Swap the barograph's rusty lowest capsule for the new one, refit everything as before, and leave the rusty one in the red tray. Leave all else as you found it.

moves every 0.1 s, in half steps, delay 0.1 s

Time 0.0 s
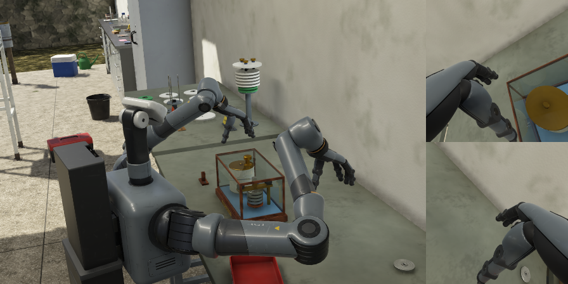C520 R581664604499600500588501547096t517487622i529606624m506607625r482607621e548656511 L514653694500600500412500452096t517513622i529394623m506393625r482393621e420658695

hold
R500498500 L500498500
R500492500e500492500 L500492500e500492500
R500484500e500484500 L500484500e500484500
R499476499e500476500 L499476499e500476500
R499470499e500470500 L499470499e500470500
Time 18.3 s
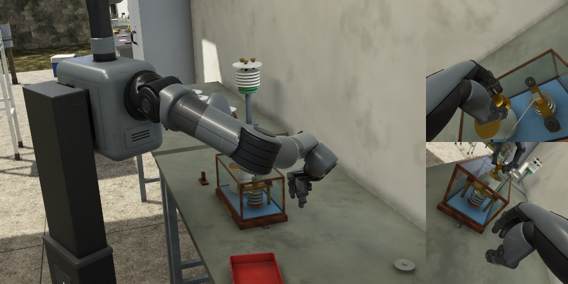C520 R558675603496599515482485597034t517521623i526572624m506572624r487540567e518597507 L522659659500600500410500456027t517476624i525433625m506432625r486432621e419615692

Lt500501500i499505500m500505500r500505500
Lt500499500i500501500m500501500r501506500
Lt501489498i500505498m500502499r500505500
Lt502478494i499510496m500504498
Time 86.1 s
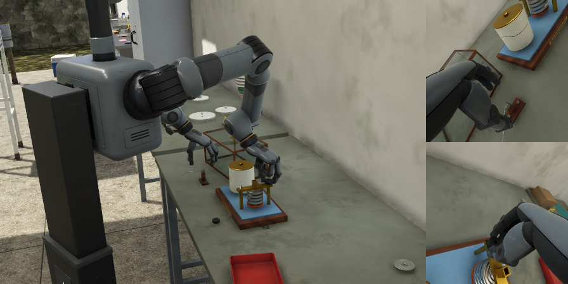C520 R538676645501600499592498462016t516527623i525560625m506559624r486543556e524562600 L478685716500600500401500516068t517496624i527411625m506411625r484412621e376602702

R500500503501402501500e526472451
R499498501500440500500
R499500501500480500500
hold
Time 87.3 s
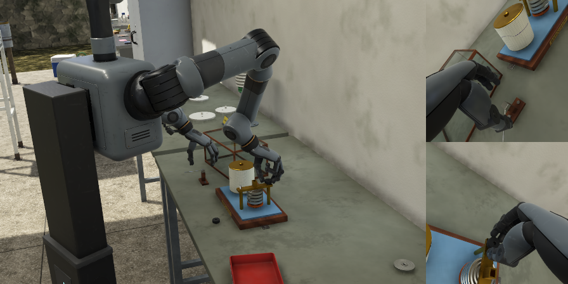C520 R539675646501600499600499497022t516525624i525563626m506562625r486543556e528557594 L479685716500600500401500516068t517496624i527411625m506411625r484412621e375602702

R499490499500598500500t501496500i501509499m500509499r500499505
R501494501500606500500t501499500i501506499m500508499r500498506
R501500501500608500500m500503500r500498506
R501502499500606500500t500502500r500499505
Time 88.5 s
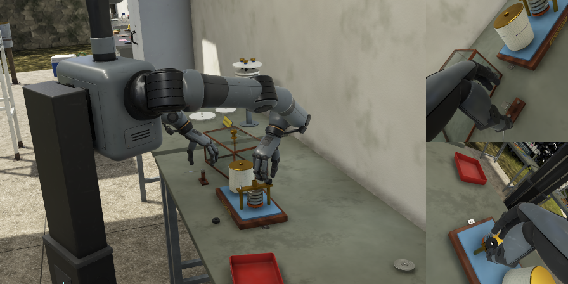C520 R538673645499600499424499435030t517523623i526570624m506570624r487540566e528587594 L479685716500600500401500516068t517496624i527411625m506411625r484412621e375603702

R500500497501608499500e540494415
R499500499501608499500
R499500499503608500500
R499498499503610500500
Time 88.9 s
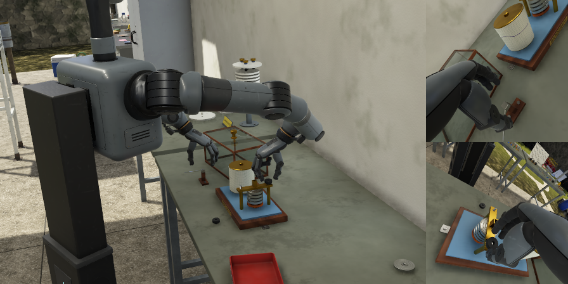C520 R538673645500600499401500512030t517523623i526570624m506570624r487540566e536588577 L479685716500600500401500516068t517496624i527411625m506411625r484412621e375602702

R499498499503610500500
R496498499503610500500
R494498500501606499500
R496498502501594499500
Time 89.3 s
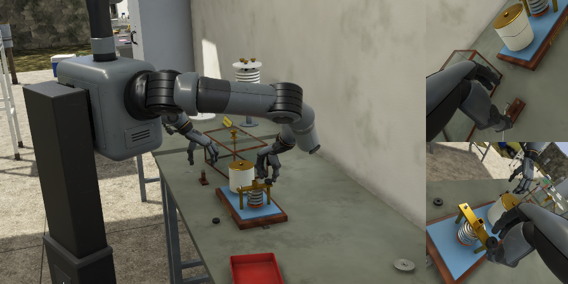C520 R538673644500600499442501581030t517523623i526570624m506570624r487540566e539584555 L479684716500600500401500516068t517496624i527411625m506411625r484412621e375602702

R496498502503582497500
R494500503501574499500
R494498503503558500500
R496498502501544501500
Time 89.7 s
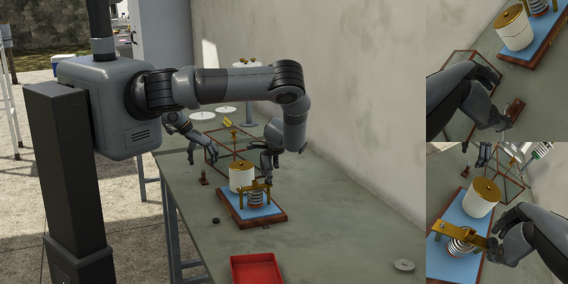C520 R538674645501600499499501600030t517523623i526570624m506570624r487540566e540570553 L479684716500600500401500516068t517496624i527411625m506411625r484412621e375602702

R499498499500538500500
R503498500500538500500e482444565
R504498498500540500500e489474533
R503502497499550499500e494490522
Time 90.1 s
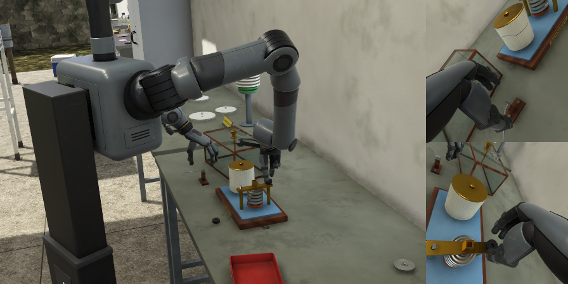C520 R538673646500600500528500596030t517523623i526570624m506570624r487540566e537555568 L478685717500600500401500516068t517496624i527411625m506411625r484412621e375602702

R501502499499568499500e494498527
R500504497499582499500e497512527
R499502501499592499500e505540515
R496502502499602499500e510572509
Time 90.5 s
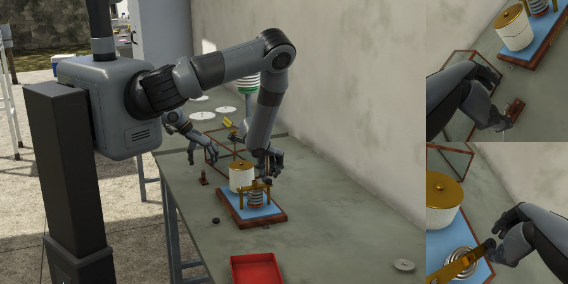C520 R539673646501600500574499567030t517523623i526570624m506570624r487540566e536554573 L479685716500600500401500516068t517496624i527411625m506411625r484412621e375602702

R497506497500608500500e505582521
R499512499500610500500
R500514503500610500500e483554563
R497514506500604500500e477548563
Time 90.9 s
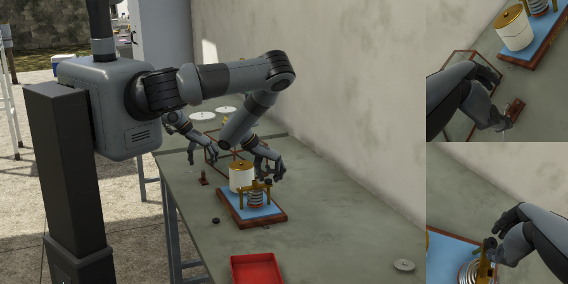C520 R538675645500600500600500492030t517523623i526570624m506570624r487540566e537569578 L479684716500600500401500516068t517496624i527411625m506411625r484412621e375603702

R496508504500568500500
R496504502500526500500
R500500500
hold
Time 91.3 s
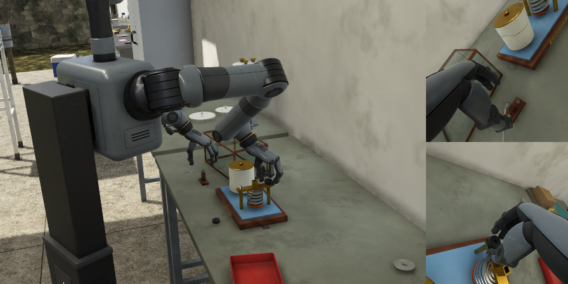C520 R538676646500600499588500453030t517523624i526570624m506570624r487540566e534575586 L478685717500600500401500516068t517496624i527411625m506411625r484412621e375603702

Rt500502500i500499500m500498500
R501500501t500505500i500496500m500495500
R501500501500498500500
R503500500t500504500i500496500m500495500
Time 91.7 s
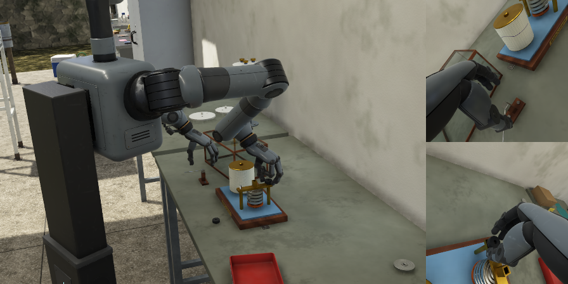C520 R538676646500600499588500453025t517526624i525568624m506567624r487540566e534575586 L479685716500600500401500516068t517496624i527411625m506411625r484412621e375603702

R501500499500498500500t500499500i500496500m500495500
Ri500496500m500495500
R501500499500496500500i500496500m500495500
R500500500500494500500t500501500i500501500m500499500
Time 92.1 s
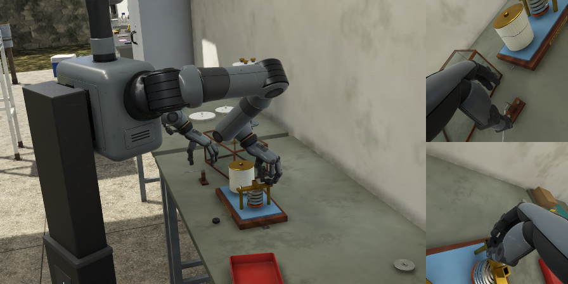C520 R538676646500600499589500454021t517525624i525563625m506562625r487540566e534575586 L479684716500600500401500516068t517496624i527411625m506411625r484412621e375603702

R500500500500490500500t501510498i500498499m500498498r500500499
R500500500500476500500t501518496i500495498m500495497r500500497
R500500500500458500500t502523493i499491497m500491496
R501500501500430500500t502521493r500500497e513472468
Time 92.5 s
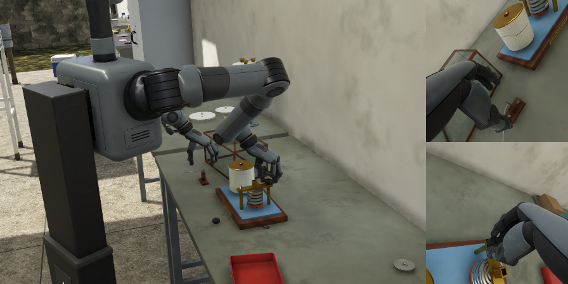C520 R538676646500600499595500468018t517528623i525563624m506561624r487540565e534574585 L478685716500600500401500516068t517496624i527411625m506411625r484412621e375603702

R503500500501404501500t501520494i499490497m500490496r500500497
R501500501501392501500e523480421
R501500501501390501500r500500497
R499498501501388501500e515496406
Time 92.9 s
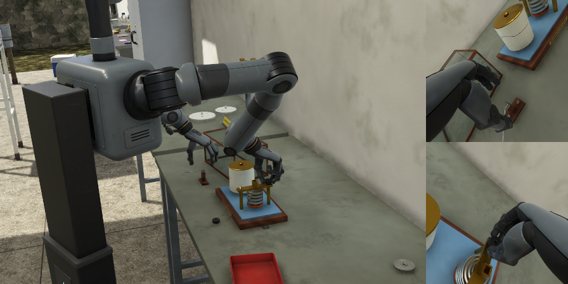C520 R538676646500600499593500537017t517528623i525562624m506560624r487540561e538569574 L478684716500600500401500516068t517496624i527411625m506411625r484412621e375602702

R499498501503388500500r500501497
R499498501503388500500
R499498501500388500500
R499498501500386500500r500501498
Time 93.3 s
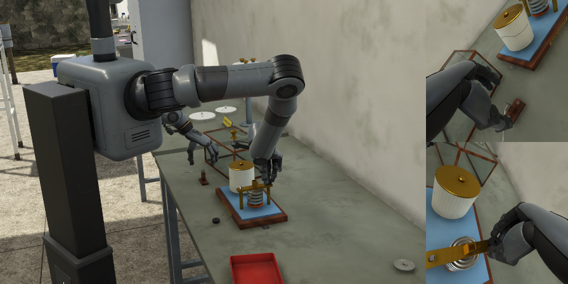C520 R538676646501600500534500594017t517528623i525562624m506560624r487541558e540568557 L479684716500600500401500516068t517496624i527411625m506411625r484412621e375603702

R499500501500388503500
R500500500500388503500e502526521
R499498499499390501500
R499500499499390501500
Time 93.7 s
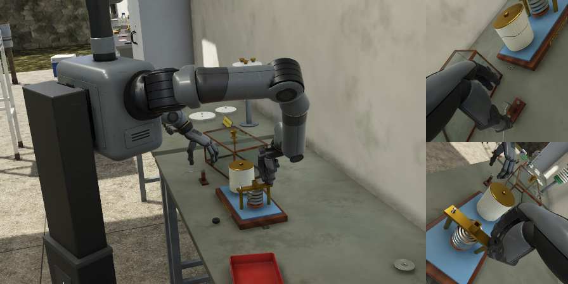C520 R538676645501600500452500588017t517528623i525562624m506561624r486542556e540570558 L479684716500600500401500516068t517496624i527411625m506411625r484412621e375602702

R499500499499388501500
R499498499500390500500
R500500500500390500500
R500500500499390501500
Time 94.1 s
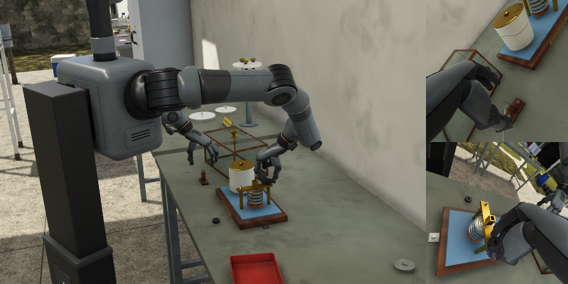C520 R538676645500600501403500523017t517528623i525562624m506561624r486542556e538577574 L478685716500600500401500516068t517496624i527411625m506411625r484412621e375602702

R501500499497390500500
R500498500499390499500
R501498499499390499500
R501500499499390499500
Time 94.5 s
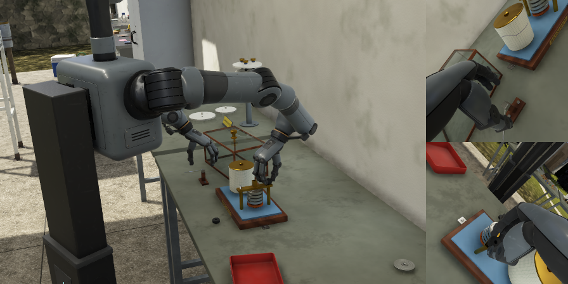C520 R537676645499600500418499442017t517528623i525562624m506561624r486542556e529583593 L478685716500600500401500516068t517496624i527411625m506411625r484412621e375602702

R501500499500392497500e476480538
R501498499500390500500
R503498500500390500500e494462513
R503500500499390499500
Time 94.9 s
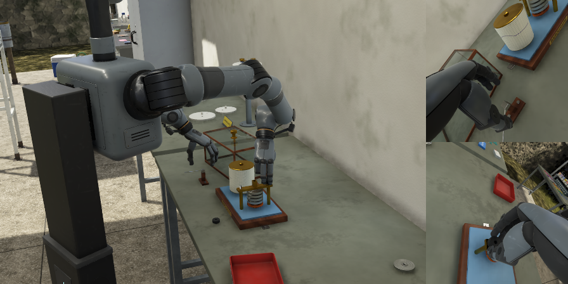C520 R538676645499600500488500401017t517528623i525562624m506561624r486542556e524579602 L478685716500600500401500516068t517496624i527411625m506411625r484412621e375602702

R503500500499392499500
R503500500500392500500e504444493
R503498500500390500500
R503498500500392500500
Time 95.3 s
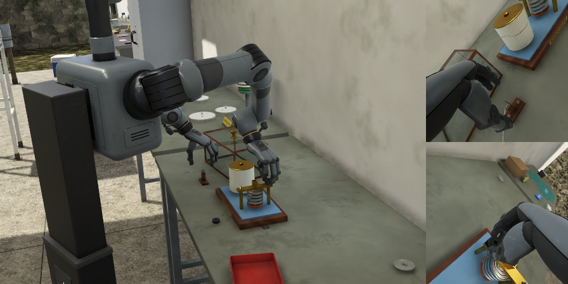C520 R538676645500600499566500424017t517528623i525562624m506561624r486542556e523568603 L478685716500600500401500516068t517496624i527411625m506411625r484412621e375602702

R503500500500390500500e514458472
R501500501500392500500e523464456
R501498501501396499500e529474448
R500500500501432499500
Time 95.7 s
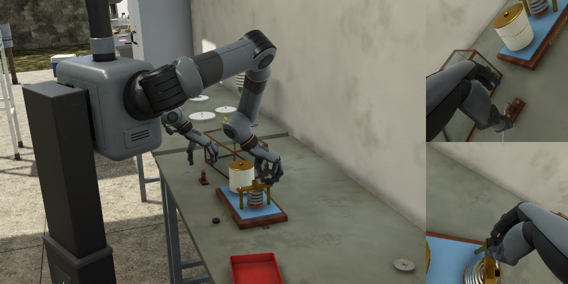C520 R538676646500600499600500499017t517528623i525562624m506560624r486542556e526558596 L478685716500600500401500516068t517496624i527411625m506411625r484412621e375603702

hold
R500498500500498500500
hold
Rt501516495i499493498m500493497
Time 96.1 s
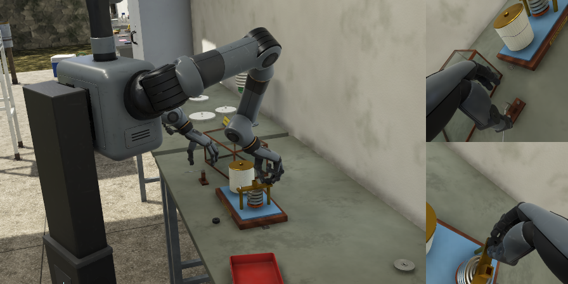C520 R538676646501600499598499519017t517528623i525562624m506561624r486542556e529555592 L479685716500600500401500516068t517496624i527411625m506411625r484412621e375602702

R501498499500504500500t500506498i500497499m500497499
R501498501500506500500t500499500i500501500m500501500
R500496500500510500500t500499500i500501500m500501500
R499494499500516500500t500499500i500502500m500502500
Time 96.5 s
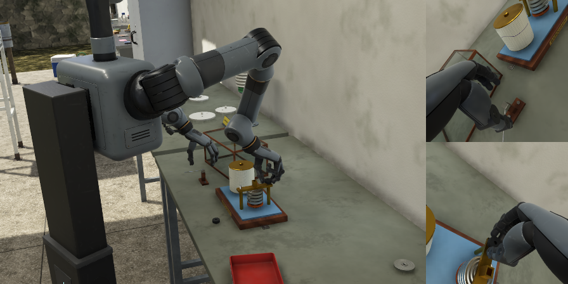C520 R539675646501600499599499516020t517526624i525563624m506562625r486542556e529556592 L479685716500600500401500516068t517496624i527411625m506411625r484412621e375602702

R497492500500532500500t500499500i500502500m500502500
R497490500500550500500t500496500i500505500m500506500r500500501
R500490500500574500500t500497500i501505500m500507500r500499505
R501492501500596500500t500499500
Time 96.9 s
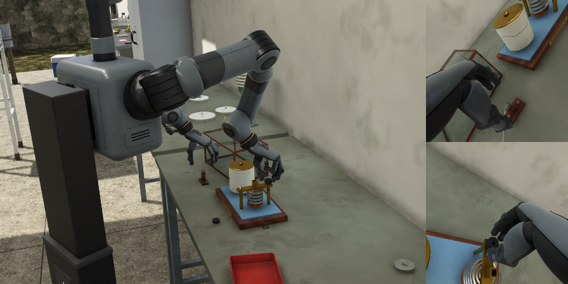C520 R538673646501600499599499485026t517523624i525567624m506566625r487542557e528557594 L479684716500600500401500516068t517496624i527411625m506411625r484412621e375602702

R501494501500608500500r500499505
R500498500500608500500r500499505
R500500500500606500500r500499505
R501502499500608500500
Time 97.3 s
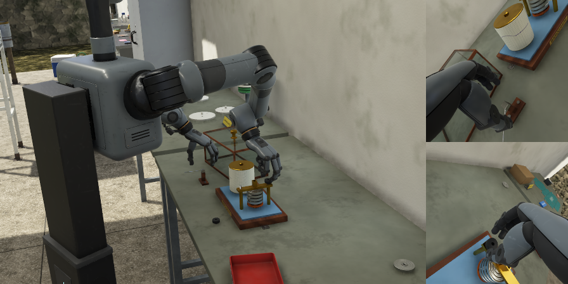C520 R538672646500600499557499418030t517523624i526570624m506570625r487540564e527568598 L478685716500600500401500516068t517496624i527411625m506411625r484412621e375602702

R501502499500608500500
R501500499500606500500
R501500499501608501500
R503500497501610501500
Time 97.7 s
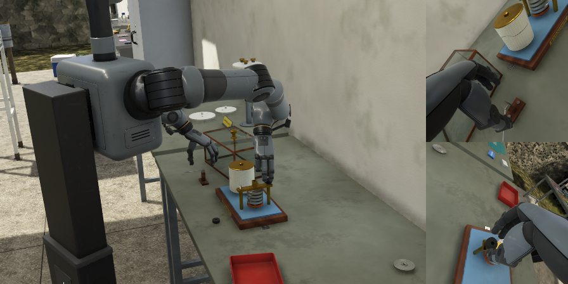C520 R538672646499600499478499402030t517523624i526570624m506570625r487540566e526581599 L478685716500600500401500516068t517496624i527411625m506411625r484412621e375602702

R503500497500608500500
R501500499501608499500
R500500497501608499500
R500500497501608499500
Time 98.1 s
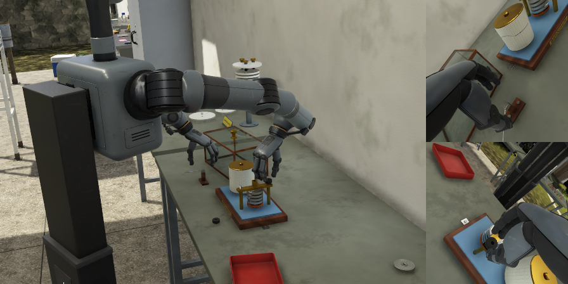C520 R538673645499600500413499450030t517523624i526570624m506570625r487540566e529588591 L479685716500600500401500516068t517496624i527411625m506411625r484412621e375602702

R500500497503610500500e541492405
R499500499503610500500
R499498499503608500500
R497498500503608500500
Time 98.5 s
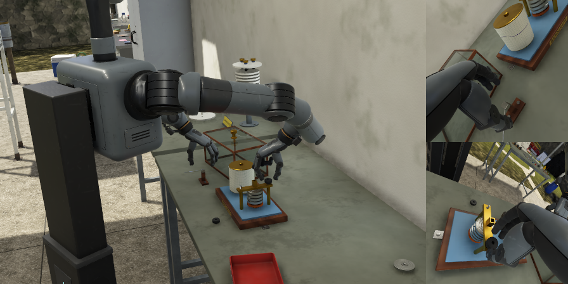C520 R538673645500600499405500531030t517523624i526570624m506570625r487540566e537587571 L479685716500600500401500516068t517496624i527411625m506411625r484412621e375603702

R497500500501608499500
R497498500501608499500
R496498499503594500500
R494498500504580498500
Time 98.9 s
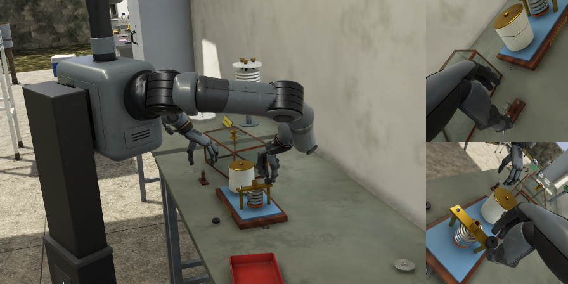C520 R538673645500600499457501590030t517523624i526570624m506570625r487540566e540582552 L479684716500600500401500516068t517496624i527411625m506411625r484412621e375602702

R494498503501572499500
R497498503500556500500
R497498503501538501500
R496500502501530501500
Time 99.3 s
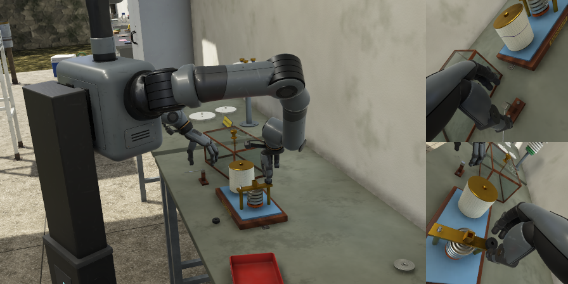C520 R538673645500600499504501600030t517523624i526570624m506570625r487540566e540567555 L479685716500600500401500516068t517496624i527411625m506411625r484412621e375602702

R499500499500528500500
R501498499499528499500e480444566
R501496501501530499500e489472533
R501500499499530499500e496492510
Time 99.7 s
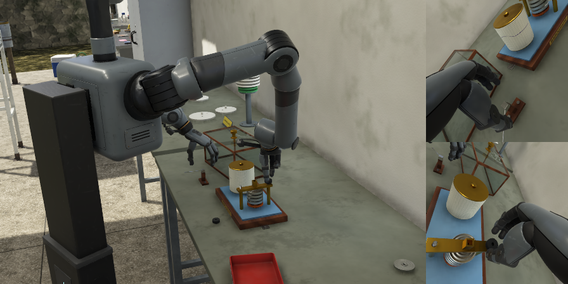C520 R538673646500600500525500597030t517523624i526570624m506570625r487540566e537555568 L479685716500600500401500516068t517496624i527411625m506411625r484412621e375603702

R501502496499538499500e496496513
R501502499500558500500e494496524
R501502501500572500500e496506529
R500500503500586500500e504530517
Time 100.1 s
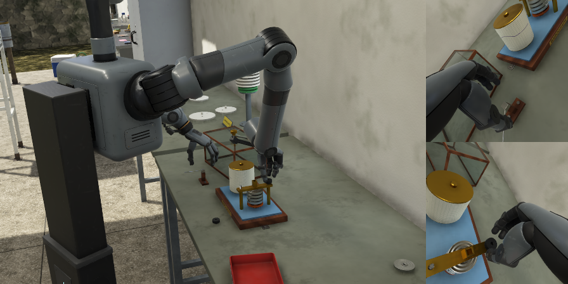C520 R538673646500600500559500581030t517523624i526570624m506570625r487540566e536553571 L479684716500600500401500516068t517496624i527411625m506411625r484412621e375603702

R497500503499600499500e510562509
R497504500499608499500e510584512
R499510499500610500500
R500514500501610499500
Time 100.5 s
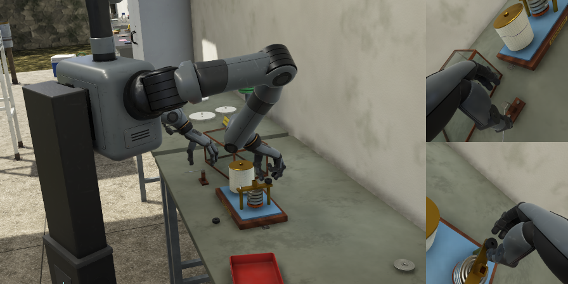C520 R538673646500600499598500519030t517523624i526570624m506570625r487540566e537564574 L478684716500600500401500516068t517496624i527411625m506411625r484412621e375602702

R499514504501610499500
R497508506500582500500
R499502504500538500500
R501500501
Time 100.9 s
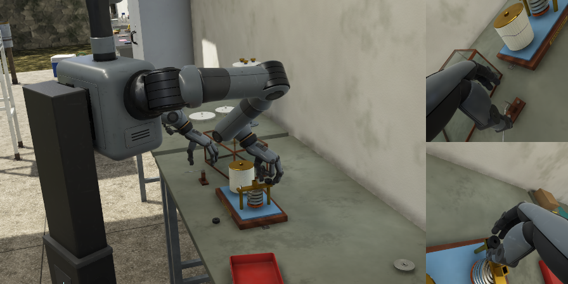C520 R538676646499600499589500454030t517523624i526570624m506570625r487540566e534576584 L478685717500600500401500516068t517496624i527411625m506411625r484412621e375602702

hold
R500500500t500501500i500501500m500499500
R501500501t500505500i500496500m500495500
R503500500500498500500
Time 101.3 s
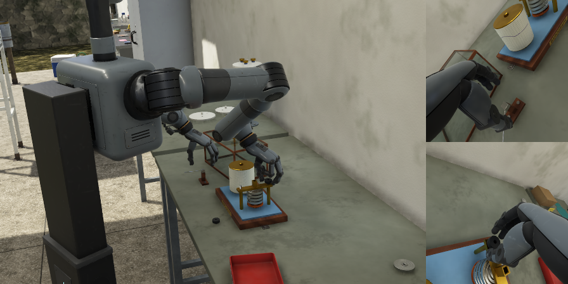C520 R538676646500600500588500453029t517524624i526570624m506570625r487540566e534577585 L479684716500600500401500516068t517496624i527411625m506411625r484412621e375602702

Rt500505500m500495500
R501500499500498500500t500499500i500496500m500495500
Rm500495500
R501500499500498500500i500496501m500494500
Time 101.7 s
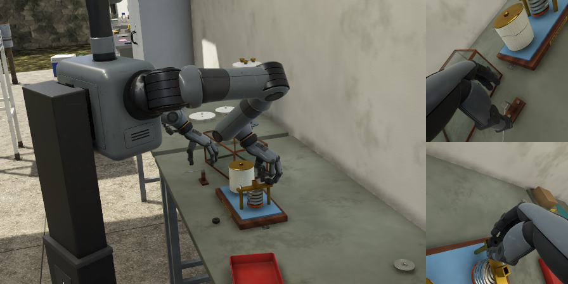C520 R538676646500600499589500454022t516526624i525565624m506563625r487540566e534577585 L478685716500600500401500516068t517496624i527411625m506411625r484412621e375602702

R500500500500494500500i500496501m500494500
R500500500500490500500i500495500m500500499
R497500500500480500500t500503500i500498499m500498499e503486494
R497500500500466500500t501512498i500495498m500494498r500500499
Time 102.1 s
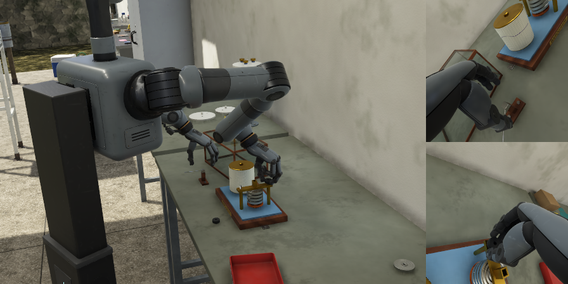C520 R538676645500600499591500459020t517524624i525561625m506561625r487540566e535576584 L479685716500600500401500516068t517496624i527411625m506411625r484412621e375602702

R499500501500440500500t501517496i499492497m500491497r500500497
R501500501501412501500i499491497e516468453 Le499500501
R500500503501394501500t501516495i499491497m500492496r500500497
R499500501501390501500t502518495i499490497m500491496r500500497e519478420
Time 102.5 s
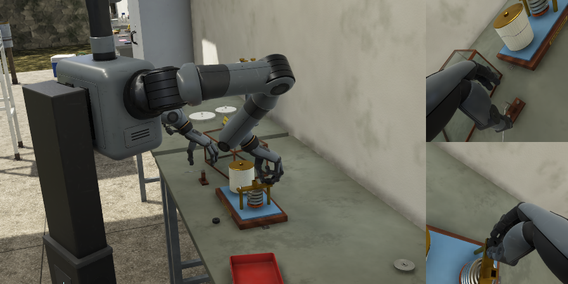C520 R538676646500600499599500511017t517526624i525561625m506559625r487540564e537571578 L478685716500600500401500516068t517496624i527411625m506411625r484412621e376602702

R499500501501390501500t502520494i499489496m500490495
R499498501501390501500t502521494r500500497e507482433
R496498502501390501500
R496498502501388501500r500501497
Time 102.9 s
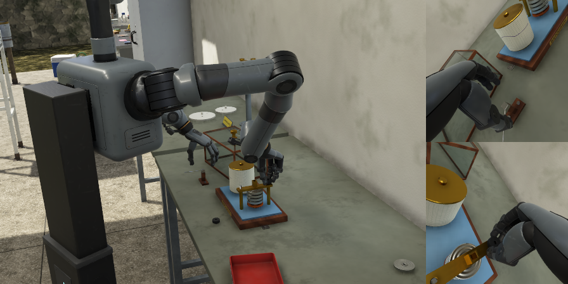C520 R538676646501600499557500582017t517527624i525561625m506559625r487540560e540567563 L479685716500600500401500516068t517496624i527411625m506411625r484412621e375602702

R497498500501390501500
R499498499501390501500
R497498497500390500500r500501499
R499498499499388501500e502534534
